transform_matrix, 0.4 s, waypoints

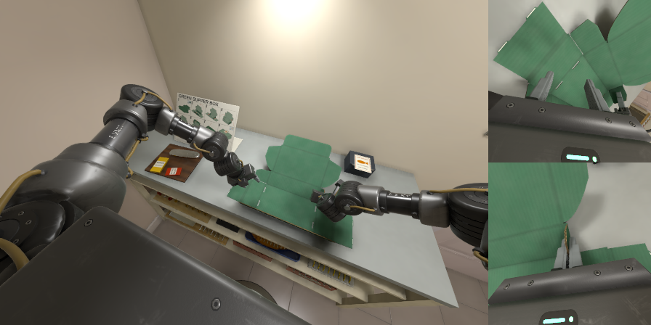R 627 -128 919, 71 0 -70, 0 -100 0, 2. L 527 186 963, 40 -30 -87, 47 -75 47, 60. Base. Camera 121 34 1572, 61 28 -74, 42 -91 0
right matrix: 0.705 -0.003 0.709 0.627 -0.005 -1.000 0.000 -0.128 0.709 -0.003 -0.705 0.919; gripper: 0.002
left matrix: 0.791 0.466 0.397 0.527 0.591 -0.751 -0.296 0.186 0.160 0.468 -0.869 0.963; gripper: 0.060
base: 0.000 0.000 0.000

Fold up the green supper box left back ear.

right matrix: 0.528 -0.002 0.849 0.616 -0.007 -1.000 0.002 -0.129 0.849 -0.008 -0.528 0.917; gripper: 0.000
left matrix: 0.901 0.161 0.402 0.573 0.328 -0.860 -0.391 0.207 0.283 0.484 -0.828 0.943
base: 0.000 0.000 -0.001
